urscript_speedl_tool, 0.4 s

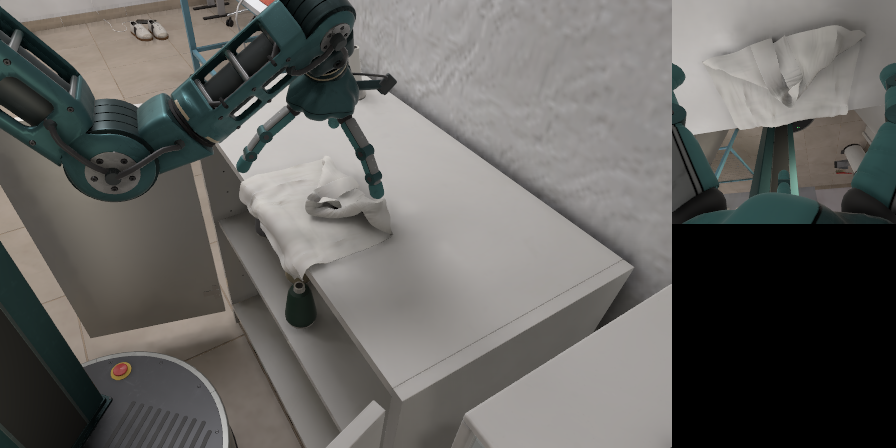R -23 404 575, -8 100 -3, -20 -5 -98, 148, tips 0 -109 135, 93 54 138, -94 55 138. Camera 1287, 1 67 74, 100 -1 0

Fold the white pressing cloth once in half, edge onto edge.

speedl(in_tool([0.009, -0.008, 0.032, -0.07, -0.06, -0.41]), a=5)
rq_move(0)
set_thumb([0.000, 0.000, 0.000])
set_index([0.000, 0.000, 0.000])
set_middle([0.000, 0.000, 0.000])
